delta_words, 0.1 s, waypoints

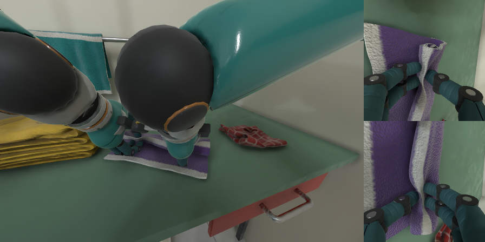R 8 180 261, 8 71 70, 7 -70 71, 5, tips 0 -16 145, 12 7 147, -12 6 149. L -124 179 285, 10 72 69, 9 -70 71, 5, tips 0 9 146, 12 -12 146, -12 -13 146. Base. Head 0 24. Camera 1073, 0 41 91, 100 0 0

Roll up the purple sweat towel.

R down 1 near 2 tipaway 0 close 5t500510496i500492496m500489494 L left 1 near 1 close 5t500490495i500507498m500507498 B500500500 E500496
